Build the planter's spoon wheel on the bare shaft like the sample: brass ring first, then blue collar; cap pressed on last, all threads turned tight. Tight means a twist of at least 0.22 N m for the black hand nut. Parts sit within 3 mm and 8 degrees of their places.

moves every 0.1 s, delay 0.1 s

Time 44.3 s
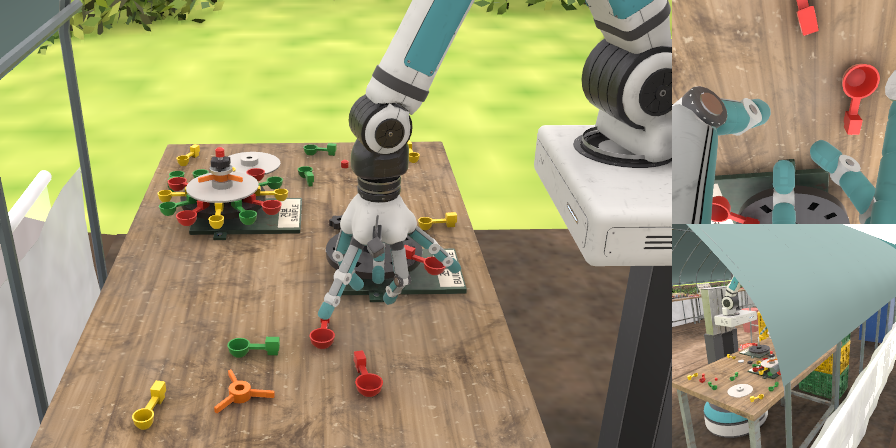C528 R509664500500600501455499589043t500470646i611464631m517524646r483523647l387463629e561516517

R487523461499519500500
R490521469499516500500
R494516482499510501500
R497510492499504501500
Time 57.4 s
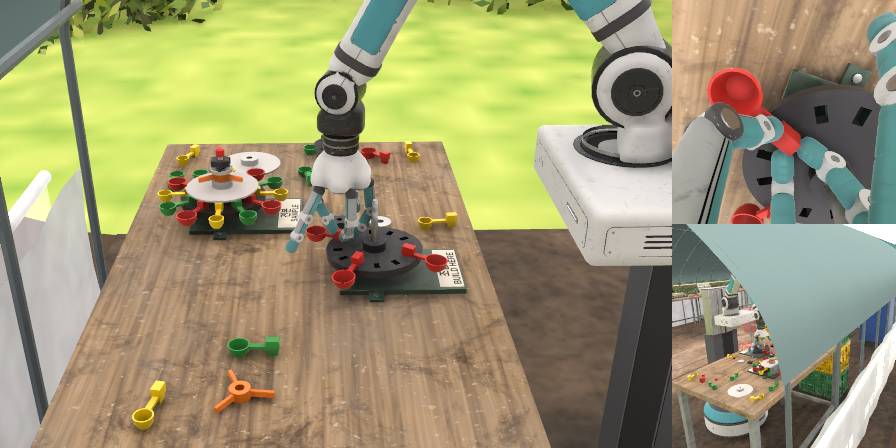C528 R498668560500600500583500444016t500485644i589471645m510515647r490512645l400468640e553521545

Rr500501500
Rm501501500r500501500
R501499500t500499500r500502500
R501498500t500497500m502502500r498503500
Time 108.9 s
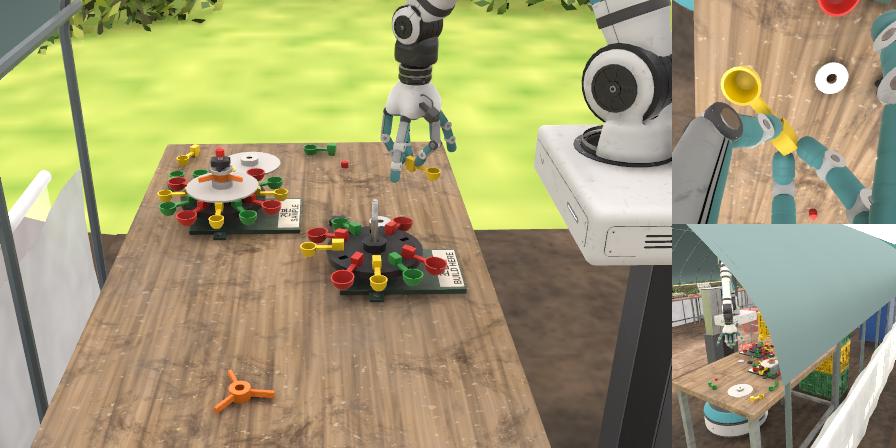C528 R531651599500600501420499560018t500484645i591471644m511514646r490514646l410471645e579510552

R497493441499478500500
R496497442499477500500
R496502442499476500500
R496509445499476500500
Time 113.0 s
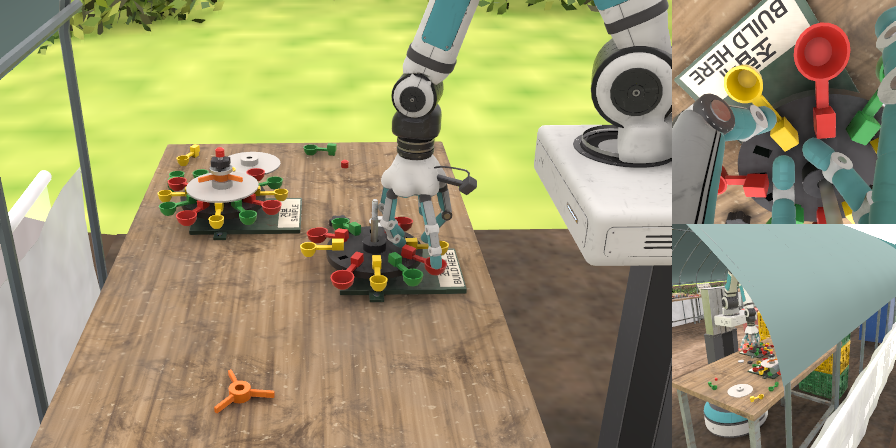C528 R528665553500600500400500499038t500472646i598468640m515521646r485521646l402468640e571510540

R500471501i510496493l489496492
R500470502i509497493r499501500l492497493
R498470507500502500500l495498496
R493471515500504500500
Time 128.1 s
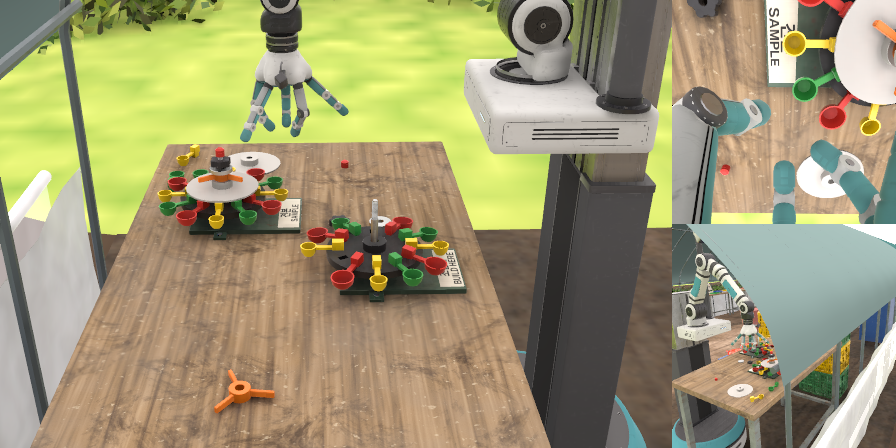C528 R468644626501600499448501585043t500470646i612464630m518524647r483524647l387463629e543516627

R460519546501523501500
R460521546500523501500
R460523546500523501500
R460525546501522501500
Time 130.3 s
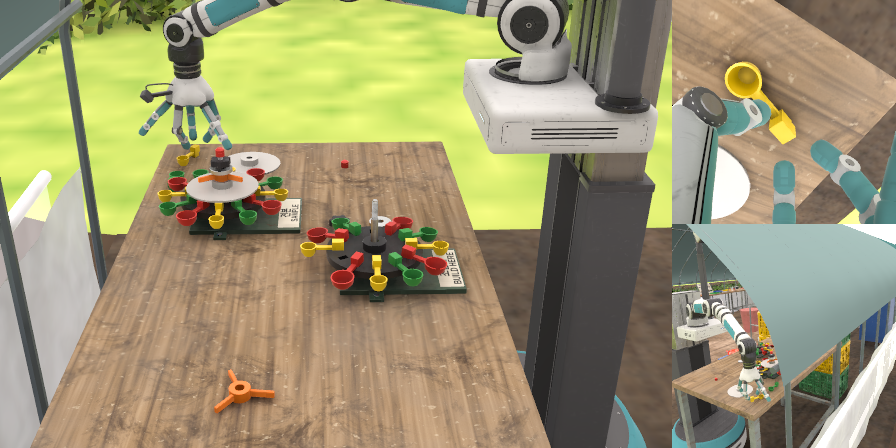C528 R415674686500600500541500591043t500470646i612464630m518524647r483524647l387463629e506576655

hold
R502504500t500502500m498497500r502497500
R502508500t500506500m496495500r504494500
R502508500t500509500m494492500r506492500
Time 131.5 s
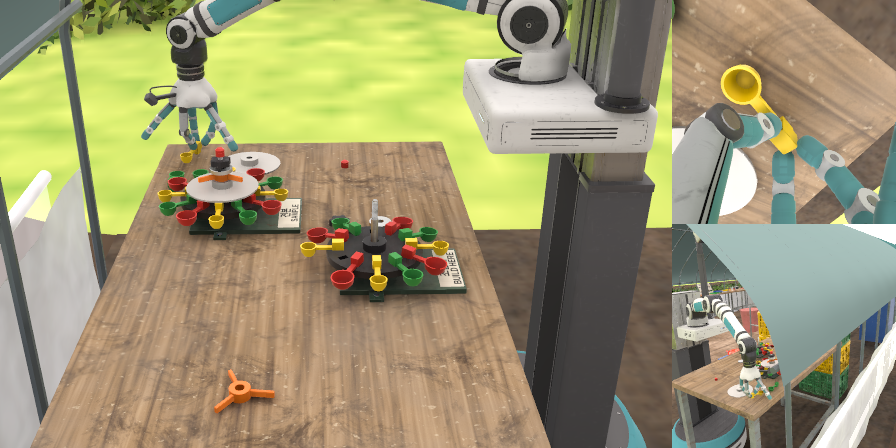C528 R420672681500600499528500596018t500483646i608465633m511514646r490514647l390465632e508566652

R533473462500471500500i494502505l506502505
R536471458500469500500i494502505m495493496l506502505
R538470457500467499500i494502504l506502505
R539470456500466499500i494502504l506502504
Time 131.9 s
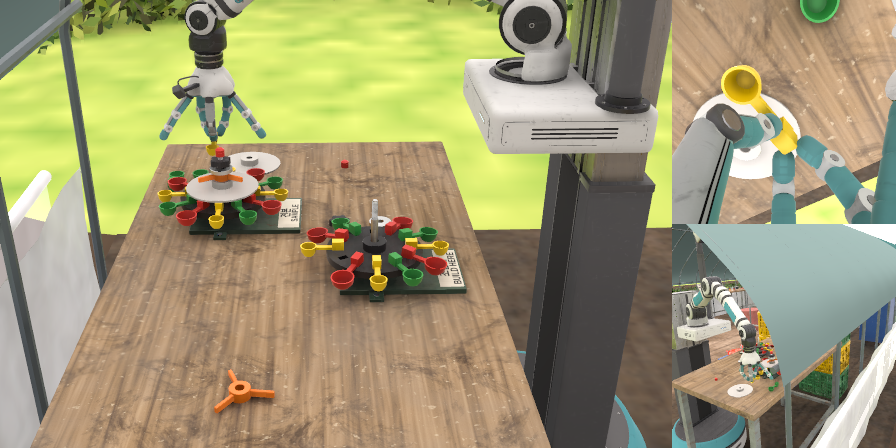C528 R434660663499600500483500599018t500484646i602467638m511514647r490514647l397467638e517541643

R538470456500465499500i493502504r505493496l503501502
R538472456500464499500i493502504
R538474456499464499500i494502503l503501502
R538479456499464499500i495502503
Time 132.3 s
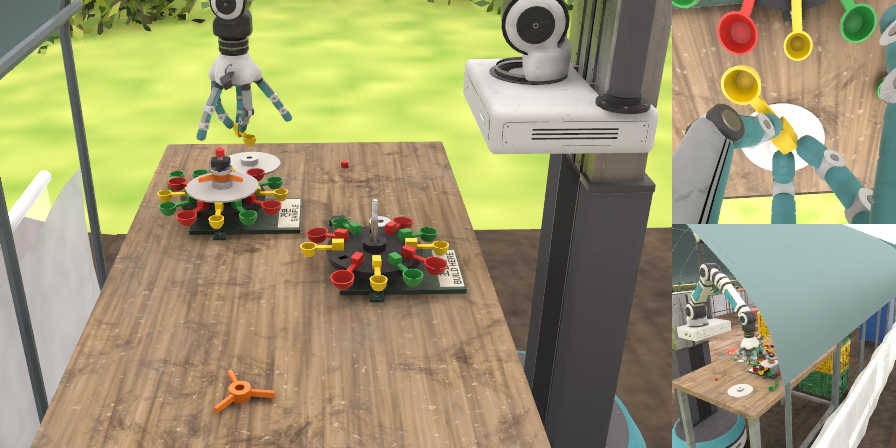C528 R450649644499600500436499577018t500484646i594470643m511514647r490514647l401468641e531525634

R538483456500463499500i496501502
R538489456500462499500
R537495456499462499500
R537501456499462499500
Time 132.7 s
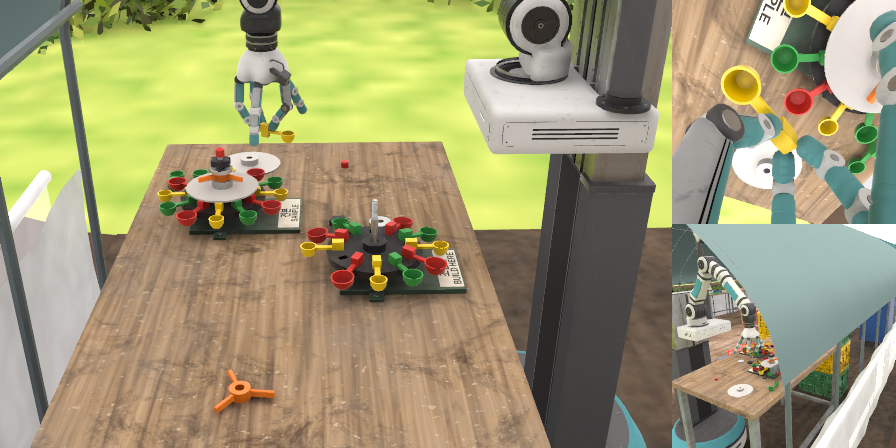C528 R465644625500600500405500531018t500484646i590471645m511514647r490514647l404469642e544516626

R538504457500461499500
R538507457500460499500
R538509457499459500500
R538511457499458500500
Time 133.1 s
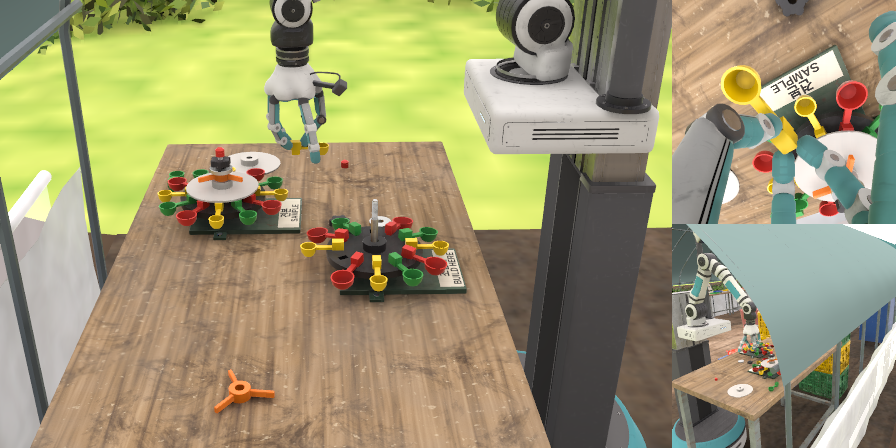C528 R481647606500600501404500473018t500484646i590471645m511514647r490514647l404469642e551512619

R538513457499458499500
R538514457500458499500
R538515457500457500500
R538515457499456500500
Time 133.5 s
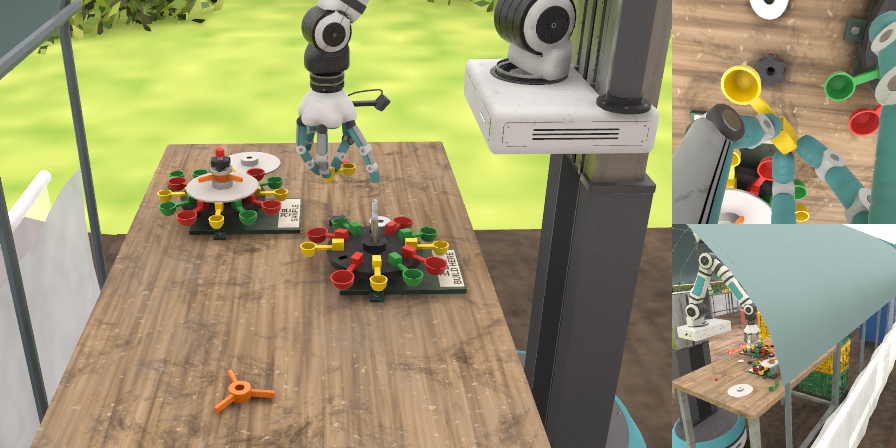C528 R496653587500600501438501421018t500484646i590471645m511514647r490514647l404469642e555511612

R537516458499456499500
R533516463499461499500
R527516470499468500500
R517514482499479500500
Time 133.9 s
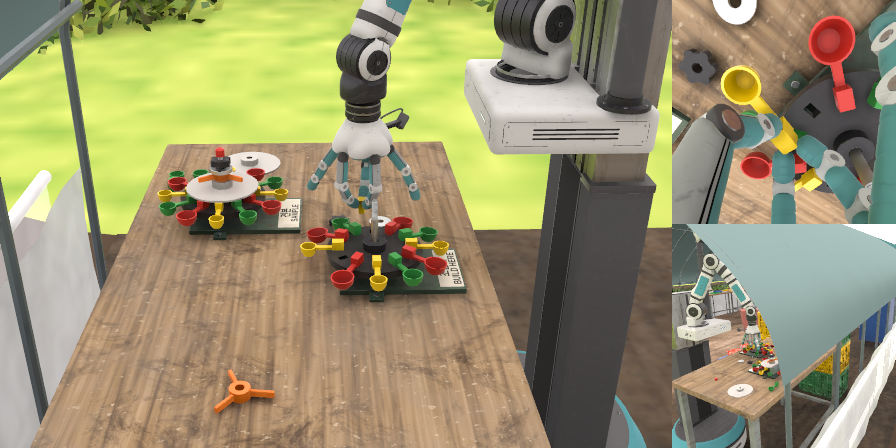C528 R510661571500600501491501400018t500484646i590471645m511514647r490514647l404469642e556513603

R508510492499490500500
R503505498499497499500
hold
hold
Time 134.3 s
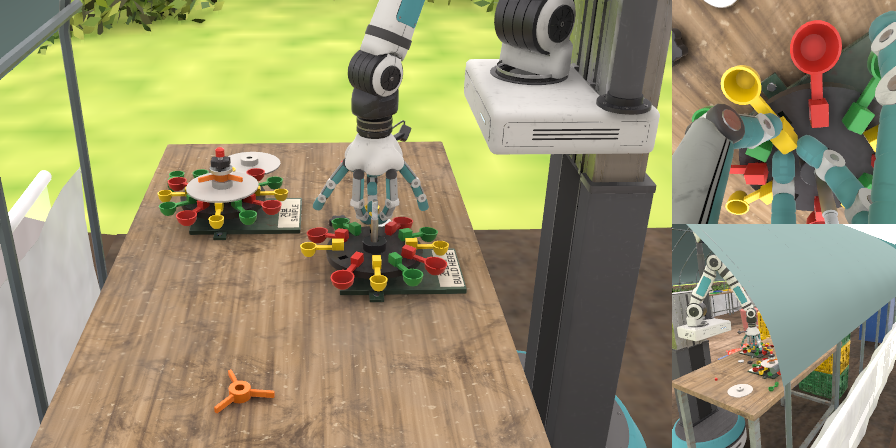C528 R512664568500600500501500400018t500484646i590471645m511514647r490514647l404469642e555514601

hold
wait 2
R500499502
hold
hold
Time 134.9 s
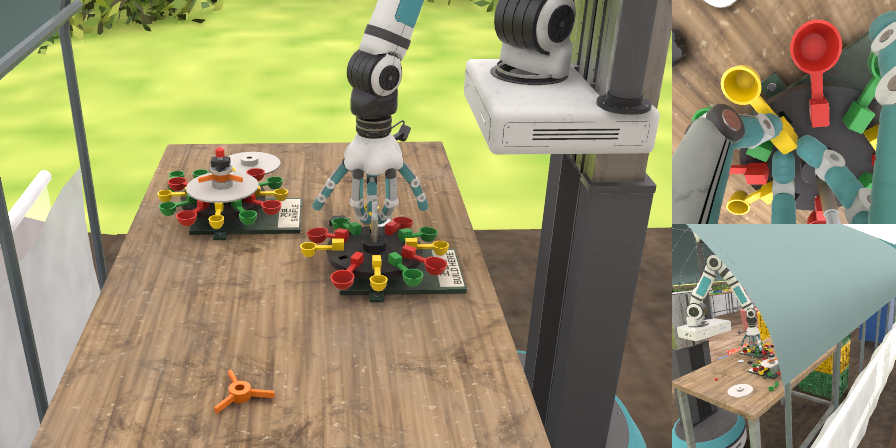C528 R512664569501600500500500400018t500484646i590471645m511514647r490514647l404469642e555514601

hold
R501501501
R501503501
R501506501
R501507501
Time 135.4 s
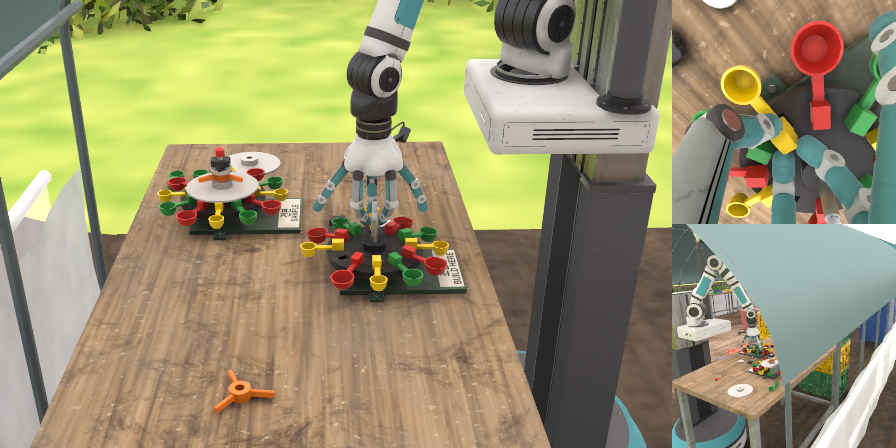C528 R512665569501600500500500400018t500484646i590471645m511514647r490514647l404469642e554515600

R501508501500499501500
R500506501
R501503501
hold
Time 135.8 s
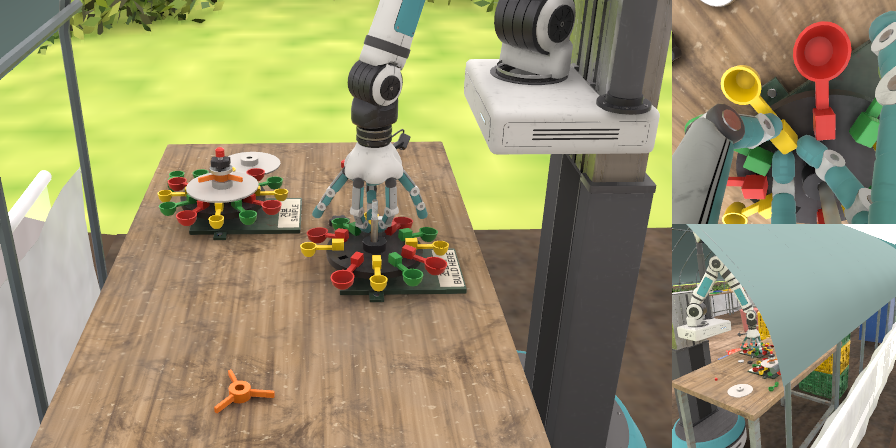C528 R512668569500600500501500400018t500484646i590471645m511514647r490514647l404469642e552516599

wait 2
R500500501t500505498m498497498r502496498
Rt500499500m500499500r500499500
Rm500501500r500501500
Rm500501500r500501500
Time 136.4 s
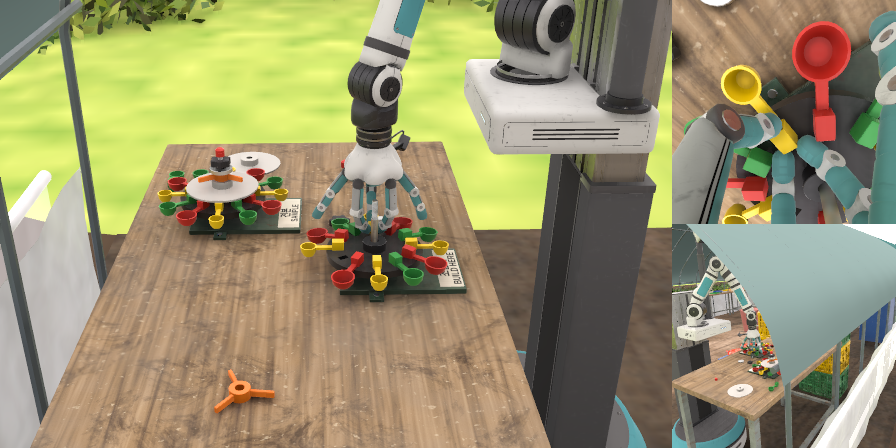C528 R512668569500600500501500400020t500482647i590471645m511514647r489514647l404469642e552516599

Rt500499500m500501500r499501500
Rm501501500
R501495501t500495499i501500499m503504499r497504499l499500499
R500490502t500490500i512496493m504506500r496507500l491497494
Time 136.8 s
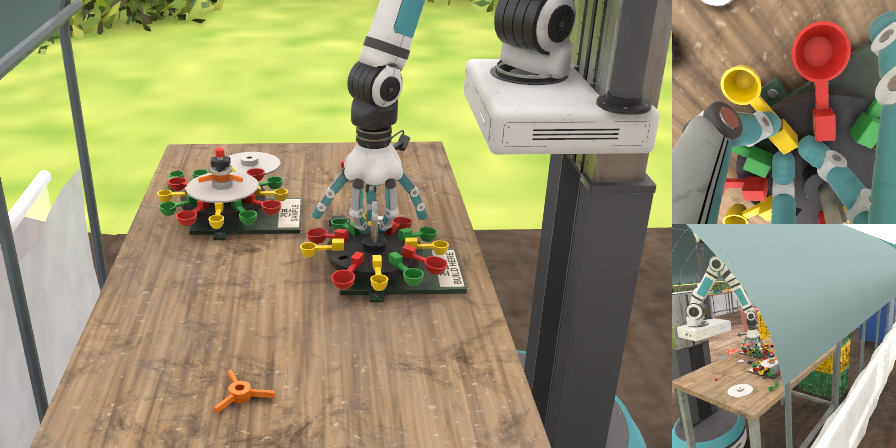C528 R512668569500600500501500400022t500481646i590471645m512516647r488515647l404469642e552516599

R495484505500501500500t500489500i513496492m505508500r494508500l490497493
R488481510500502500500i513496492r496506500l491497493
R477479517500503500500t500497500i512496491
R467478524500505500500i509497493l496498496
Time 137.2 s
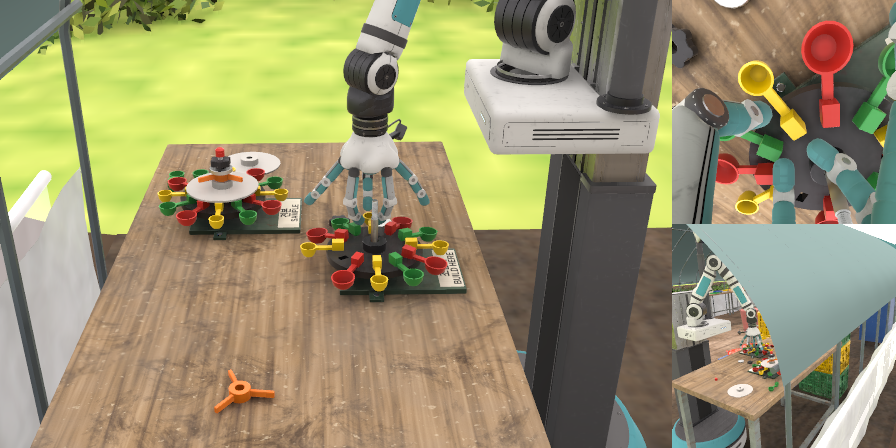C528 R508661571500600500499500400042t500470646i603466637m517523647r483523647l396466637e555513604

R460477529500505500500i507498494l495498496
R457477531500505500500
R456477531500504500500i503499498l496499497
R457477531501503500500l496499496
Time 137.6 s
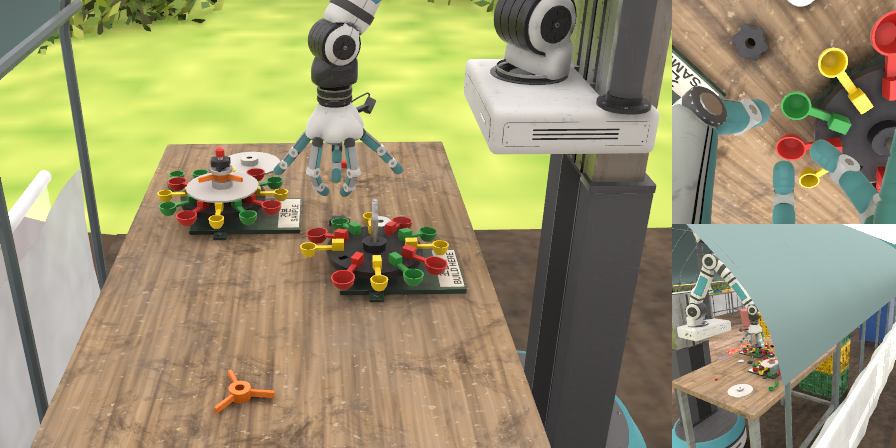C528 R491652583500600500492500400043t500470646i611464630m517524647r483524646l393465634e552513611

R457478531501503500500l496499496
R457479531
R457481531500502501500l493498494
R457483531
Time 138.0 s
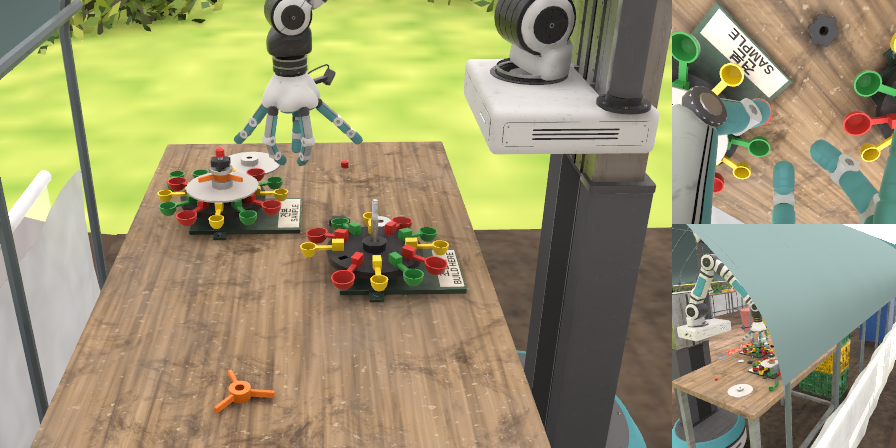C528 R472643597501600500489500401043t500470646i613463629m517524647r483524646l392465634e546515616

R457487531
R457490531l497499497
R457496531
R457502531501499500500
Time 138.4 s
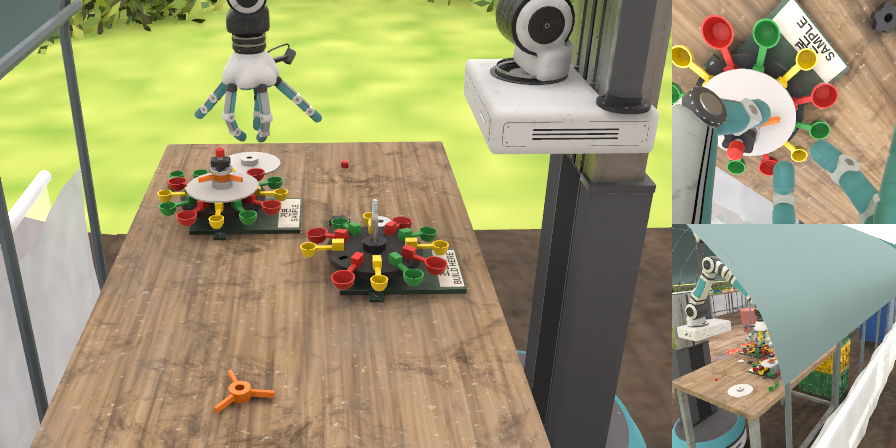C528 R454638610501600500488500401043t500470646i613463629m517524647r483524646l388464630e536520621

R457511531501498500500
R457519531500498501500
R457529531500498501500
R457537531500497501500
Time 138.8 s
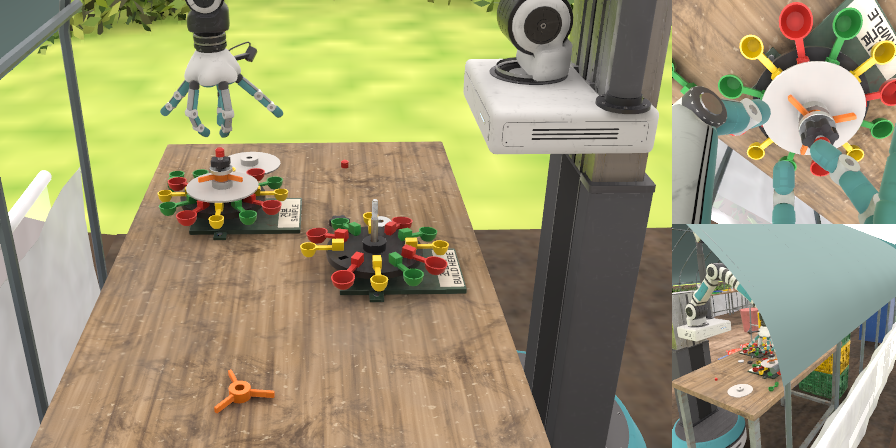C528 R435644623501600500490500400043t500470646i613463629m517524647r483524646l388464630e521534625

R457543531500497501500
R458545530500497501500
R464544526500497501500
R472540520500498502500
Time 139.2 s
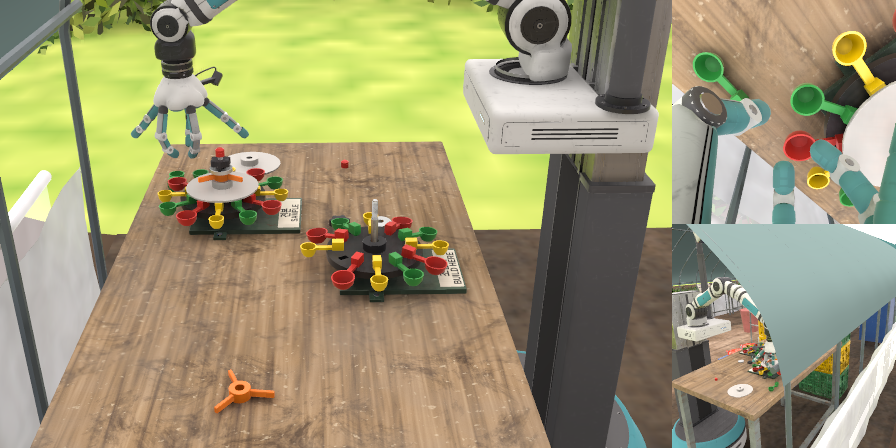C528 R417663636502600500495500400043t500470646i613463629m517524647r483524646l388464630e506558631

R483529512500499502500
R493519505
R499508501
R501503500
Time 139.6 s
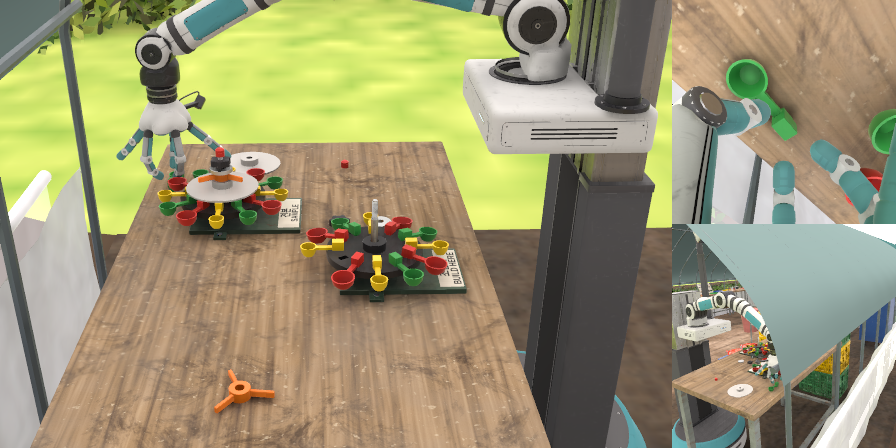C528 R410674640501600500496500400043t500470646i613463629m517524647r483524646l388464630e503569633

hold
hold
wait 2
R501498500
hold
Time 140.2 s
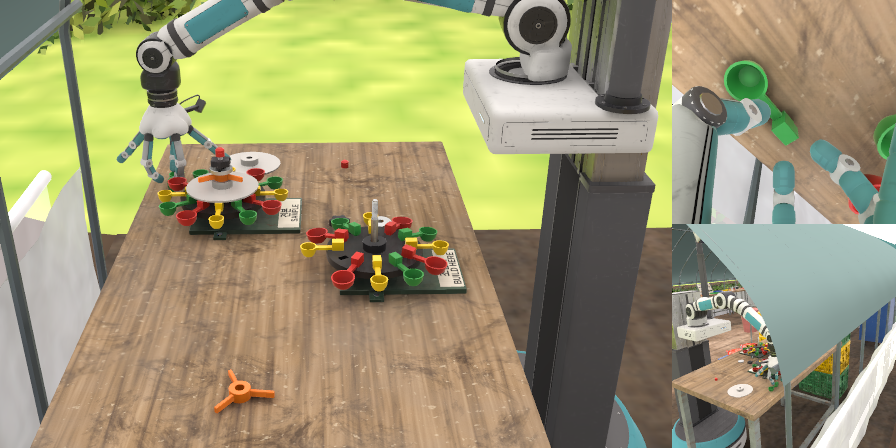C528 R410675640500600500496500400043t500470646i613463629m517524647r483524646l388464630e503569633

hold
hold
R502504500500499500500t500503500m498497500r502498500l499500499
R502509500t500506500m496494500r504495500
R501509500t500509500m494492500r506492500
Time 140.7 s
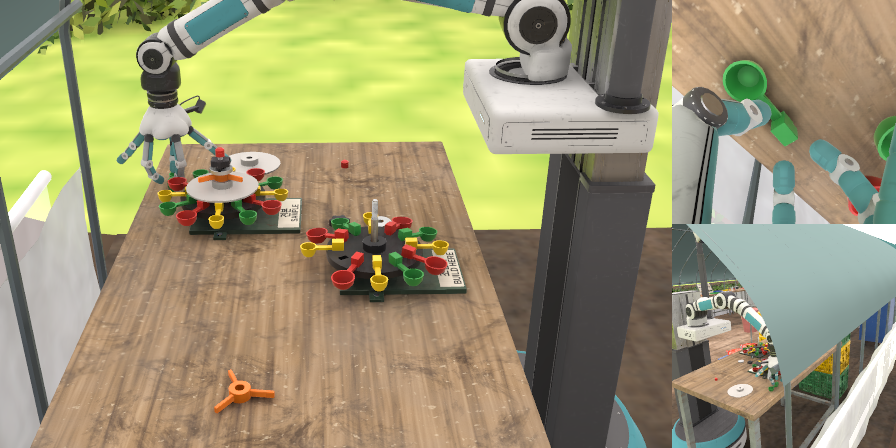C528 R410676640500600500497500400038t500473646i613463629m516522647r484522647l389464631e502570633

R501505500t500511500m493490500r507491500
Rt500510500m496495499r506492500l498499498
Rt500504500m496495499r503496499
R501493501m498498499
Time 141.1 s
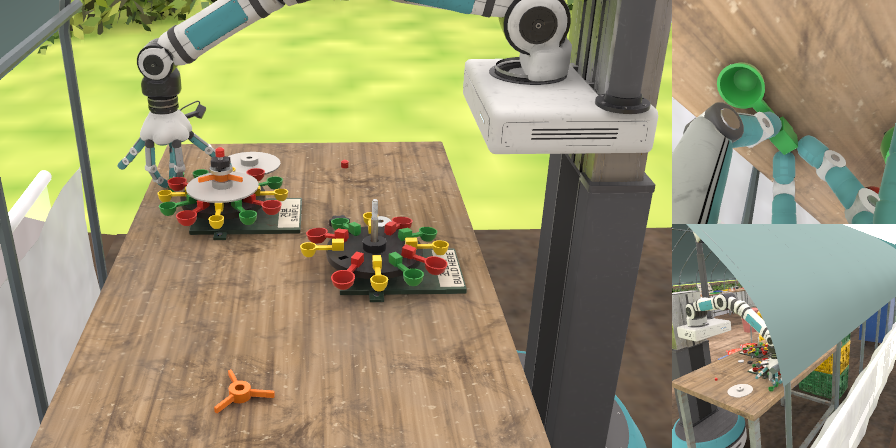C528 R410678640500600500497500400020t500483647i613463629m511515647r489515648l388464630e502571633

R501485501t500503498i498500501m496495497r503496497l500500499
R501474501t500508495i495501504m495493496r505494496l503501503
R502466499t500510494i494502505m494492495r506493495l506502505
R507460495500497500500i494502505l507502505
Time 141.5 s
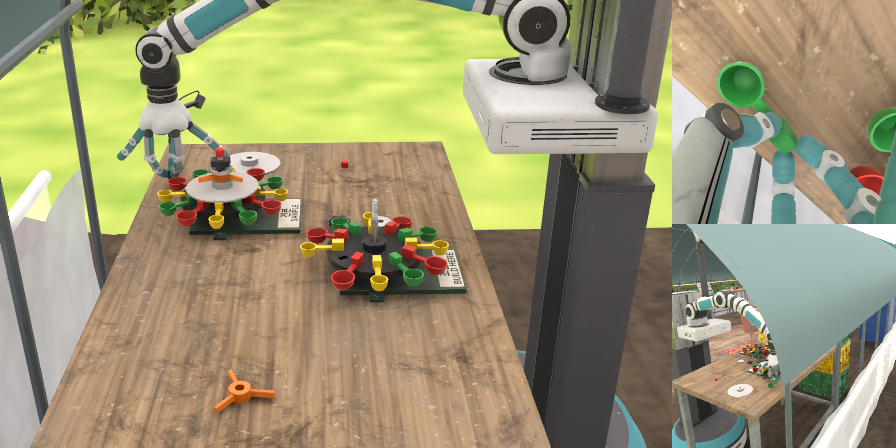C528 R410668640500600500497500400018t500483646i609464632m510514647r490514646l392465633e504565632

R513457488500493500500i494502505l507502505
R524456476500486500500i494502505r505493496l506502505
R534456465500480500500i494502504l506502504
R541458459500476499500i494502504l506502504
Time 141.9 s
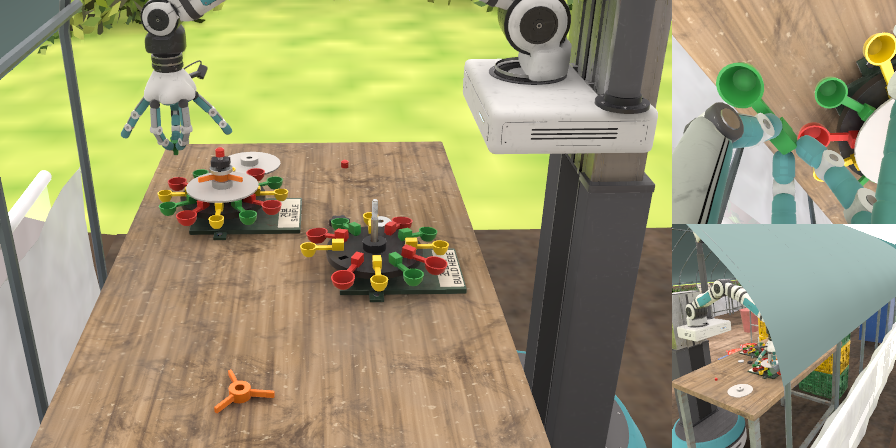C528 R419651630499600500516500401018t500483646i602467638m510514647r490514646l399467639e513545628

R543461457500474499500i494502504l503501502
R543468456500473499500i493502504l504501502
R543475456500473499500i493502504
R543485456500473499500
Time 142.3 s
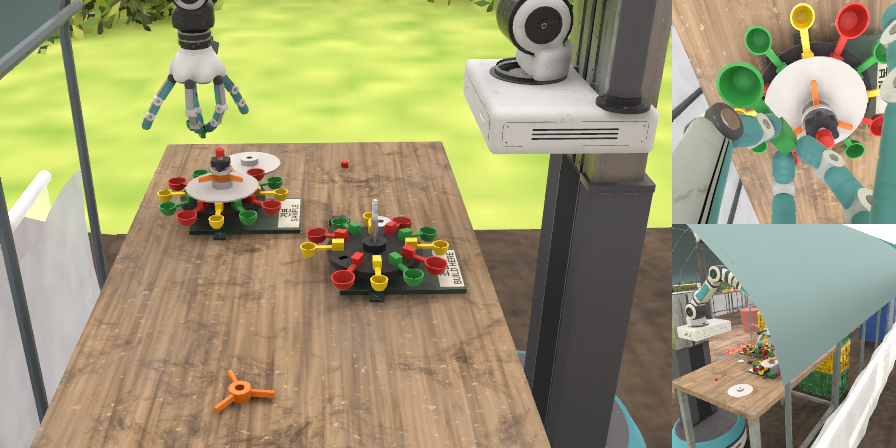C528 R437637611500600501552501415018t500483646i594469643m510514647r490514646l405469643e528528620

R544494456499472500500i496502502l503501502
R544502456499471500500r505494496l503501502
R543507457500471499500
R543512457500471499500i498501501l501500500
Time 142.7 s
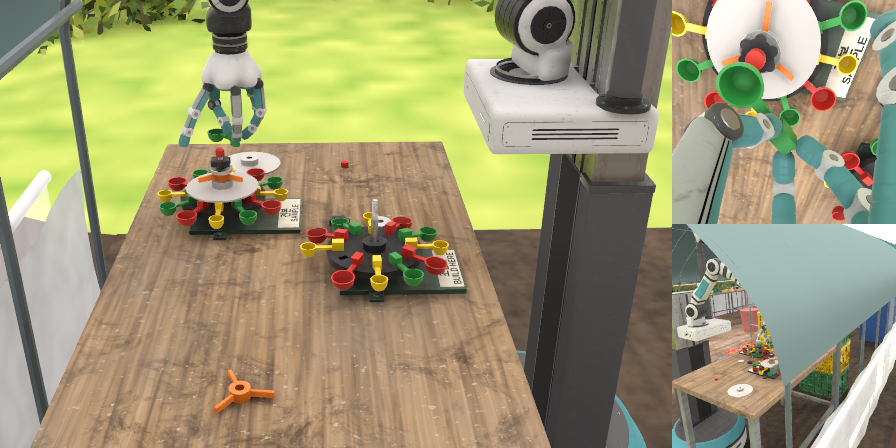C528 R455637592499600501583501444018t500483646i590471645m510514647r490514646l408470644e539520613

R543516457500470499500
R543519457499470500500
R543521457499470500500l502501500
R544522457499469500500
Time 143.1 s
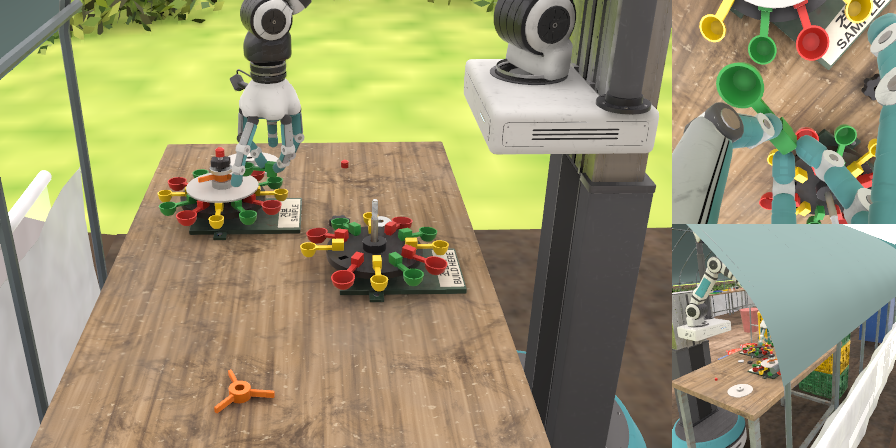C528 R473645573499600501599501485018t500483646i589471645m510514647r490514646l409470644e545518606

R544523457500468499500
R543523457500468499500
R542523458499469500500
R536522464499473500500
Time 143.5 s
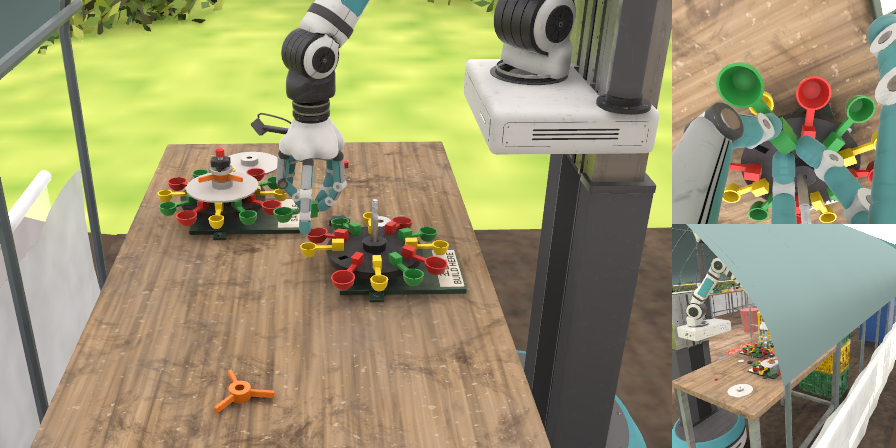C528 R491656554500600501595500531018t500483646i589471645m510514647r490514646l411471645e548519596

R529521472499479500500
R518516484499487500500
R509512494499494499500
R502505499
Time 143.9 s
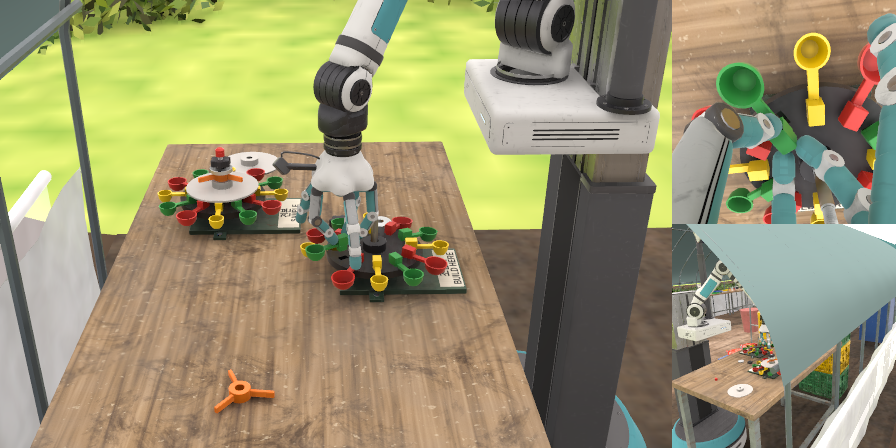C528 R499663545500600500586500551018t500483646i589471645m510514647r490514646l411471644e548522590

hold
R501499501
hold
hold
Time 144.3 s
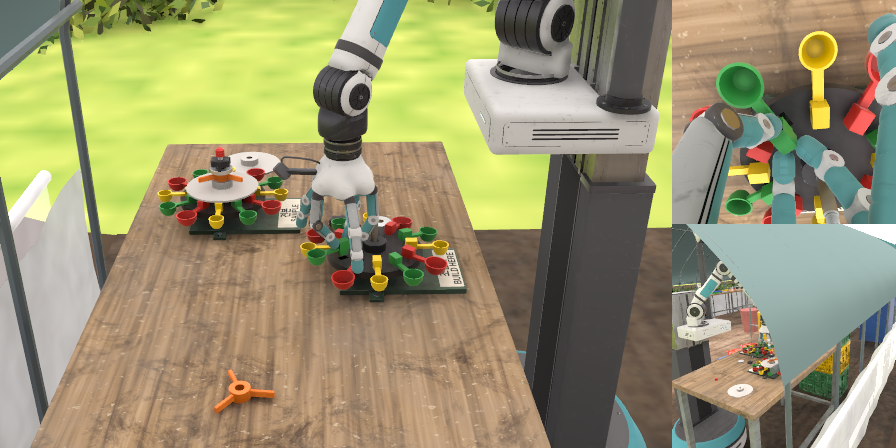C528 R499664545500600500586500551018t500483646i589471645m510514647r490514646l411471644e547523589

hold
R500500501
R500502502500499501500
R501505502
R502507501500500500500
R501507500
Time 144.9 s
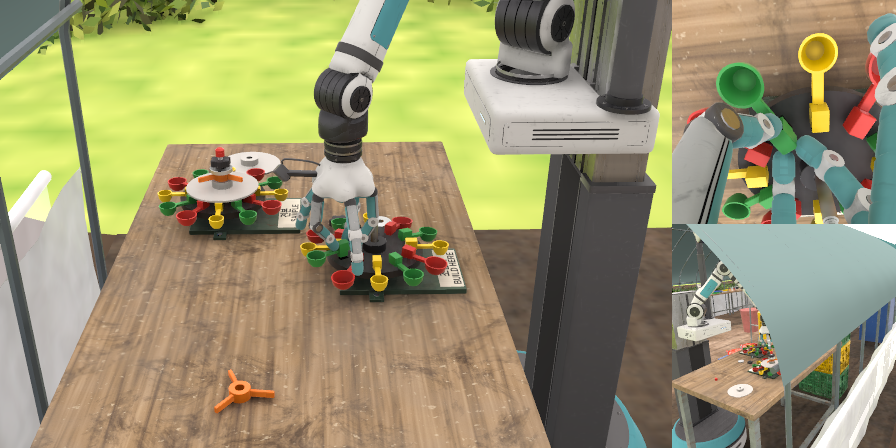C528 R499666546500600500585500552018t500483646i589471645m510514647r490514646l411471645e546524588

R500506501
hold
R501500501
hold
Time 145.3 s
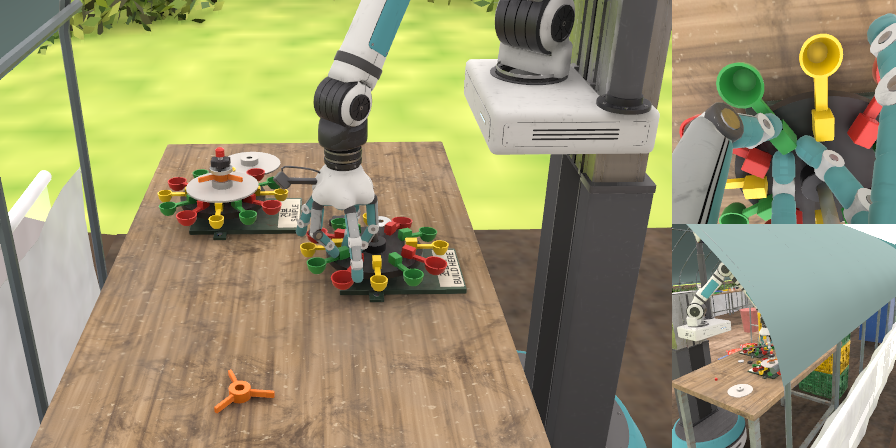C528 R499668545500600500586500552018t500483646i589471645m510514647r490514646l411471645e545525588

hold
R501500501t500504498m497496498r503497498
Rt500499500m500499500r500499500
Rm500501500r500501500
Rm500501500r500501500
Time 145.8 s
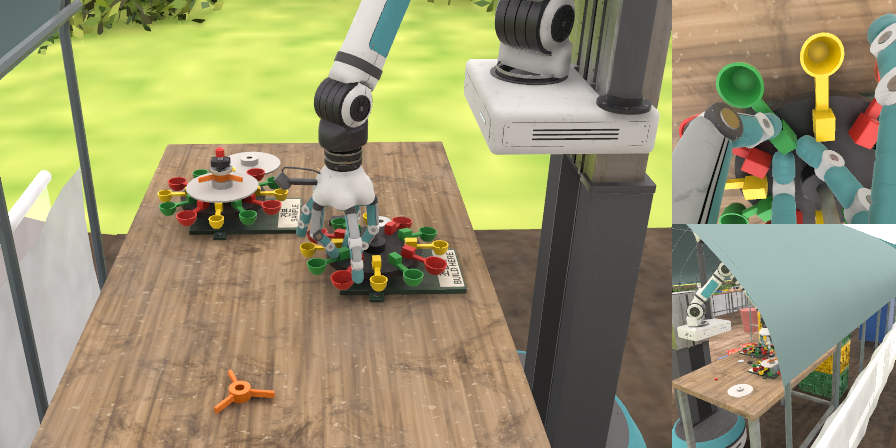C528 R499668545500600500586500552020t500482646i589471645m511514647r489514647l411471645e545525588

Rt500499500m501501500r499501500
Ri502499499m501501500r499501500l498499499
R501494501t500494500i504499498m504505500r497504500l496499498
R501488501t500489500i513496493m505507500r495507500l487496493
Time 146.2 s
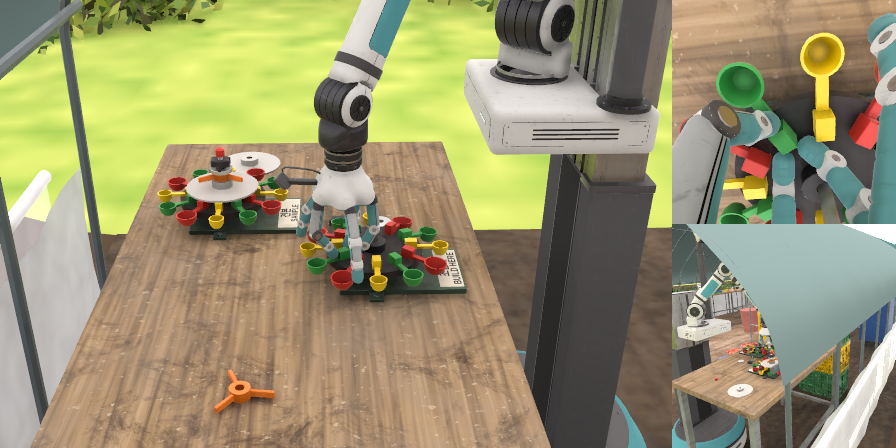C528 R499668545500600500586500552024t500480646i590471645m512516647r488516647l409471644e546524588

R501482501t500488501i513496492m506509500r494509500l486495492
R501477501t500489501i513496492m507510500r493510500l484495489
R501473501t500491500i512496491m506509499r494509500l488496491
R500471502i509497492m504506500
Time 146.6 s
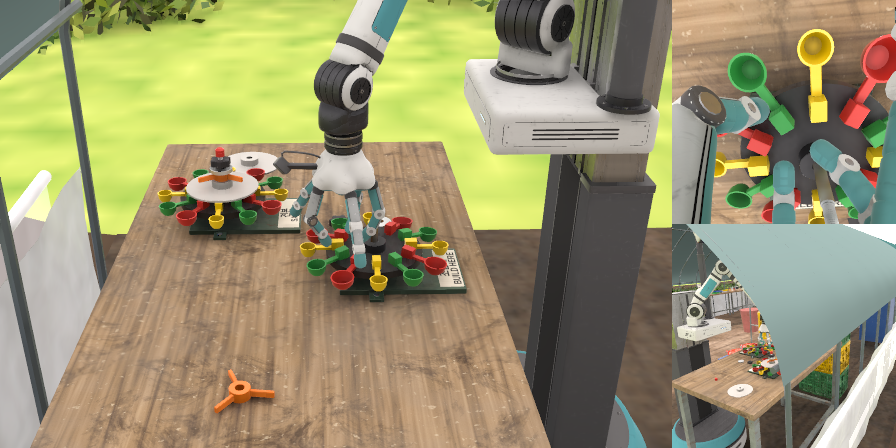C528 R499659545500600500586500552051t500466647i607466635m520527647r481527647l392465633e550520592

R498471508500503500500i506498495m502503500l495498496
R494471516500507500500i503499497
R488473531500513500500
R483477544500518500500i504498496
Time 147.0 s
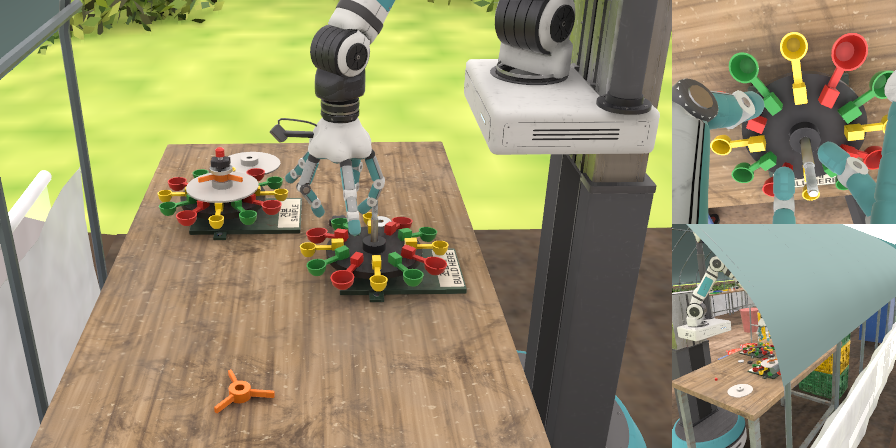C528 R496647552500600500590501543057t500463646i610465632m521529647r478530647l387463629e555515599

R480481552500522500500
R479484555500524500500i503499497
R478487556501524500500i501500499
R478489556501524500500
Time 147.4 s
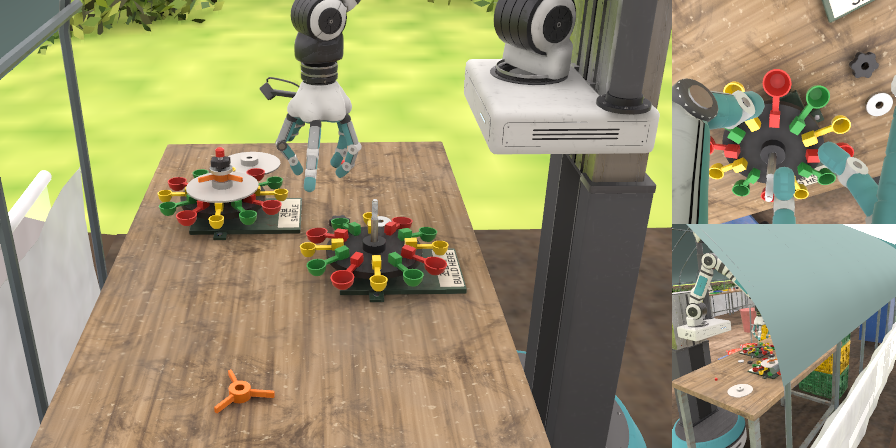C528 R487640575500600499599500510057t500463646i612464630m521529647r478530647l387463629e557511610

R478492556501524500500
R478495556501525500500
R478498556501525500500
R478501555501524500500
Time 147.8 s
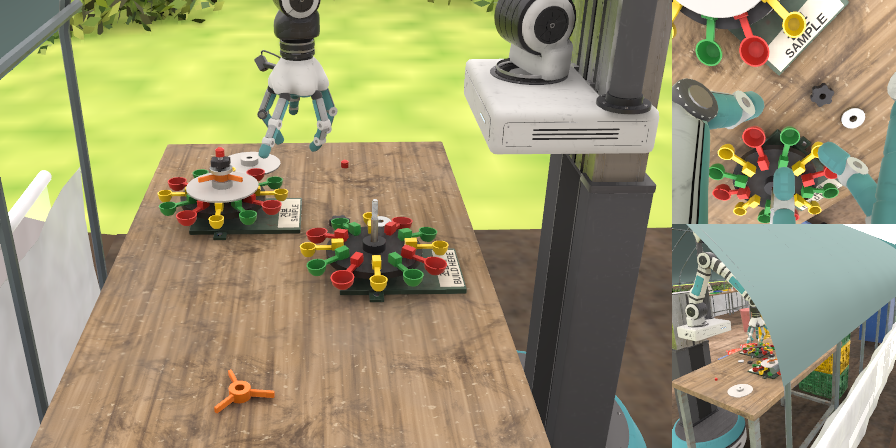C528 R478638598500600500596500474057t500463646i611464631m521529647r478530647l387463629e554511618

R478505555501524501500
R479509556501523501500
R478514556500523501500i502499498
R478519556500523500500
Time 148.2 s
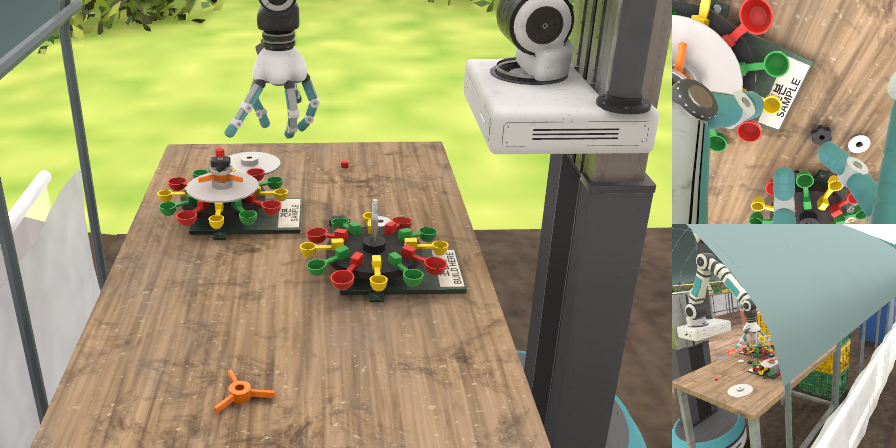C528 R468642622500600500582500442057t500463646i611464631m521529647r478530647l387463629e547514625

R478526556501522500500
R478531556501521500500
R479535555501521501500
R479537555501521501500
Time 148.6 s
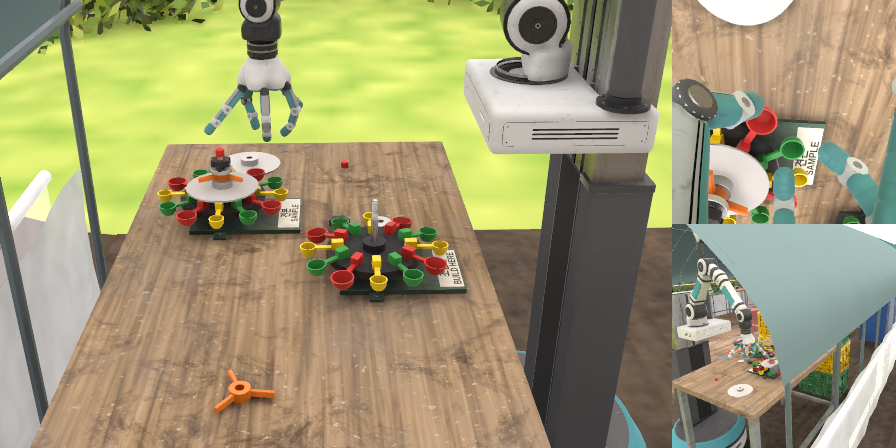C528 R459655645500600500559500419057t500463646i613463629m521529647r478530647l387463629e533523634

R478537555501520501500
R478536554501519501500
R482533547500516501500
R486528537500512500500
